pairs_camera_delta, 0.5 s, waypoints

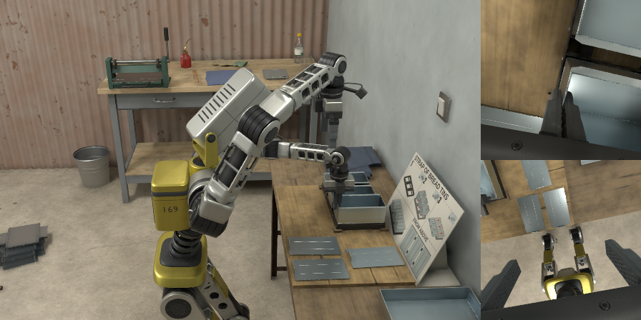R 253 -71 1441, 2 90 44, 4 44 -90, 110. L 365 173 1891, 2 90 44, 100 -3 0, 2. Base. Camera 1095, -2 -90 -44

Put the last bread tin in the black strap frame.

R: position x=+0 y=+0 z=+0 | L: position x=+0 y=+22 z=+11 rotation rx=+0.0 ry=-0.1 rz=-0.1 grip=-2
